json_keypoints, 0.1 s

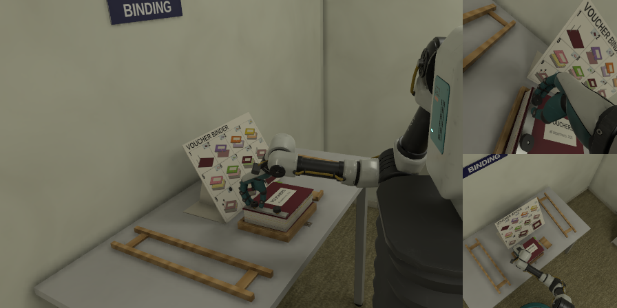R 471 -435 95, -1 -1 -100, 89 -46 -1, 30, tips 15 24 125, 24 69 125, 6 69 125, -10 39 63, -22 39 56. Base. Camera 235 659 696, 25 -90 -36, -97 -23 -9
{"arm": {"points": [472.8, -434.1, 214.8, 449.1, -423.6, 95.0, 493.6, -446.5, 94.6], "thumb": [14.6, 24.2, 124.6], "index": [24.0, 69.3, 125.0], "middle": [5.9, 69.3, 125.4], "ring": [-9.5, 39.2, 62.6], "little": [-21.7, 39.2, 56.1]}, "base": [0.0, 0.0, 0.000]}

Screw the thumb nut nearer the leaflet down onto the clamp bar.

{"arm": {"points": [472.2, -435.2, 214.9, 446.3, -434.4, 95.1, 496.5, -436.1, 94.7], "thumb": [14.8, 24.6, 124.7], "middle": [5.9, 69.0, 125.5], "ring": [-9.6, 39.6, 64.0], "little": [-20.7, 39.1, 57.6]}, "base": [0.1, -0.1, 0.000]}
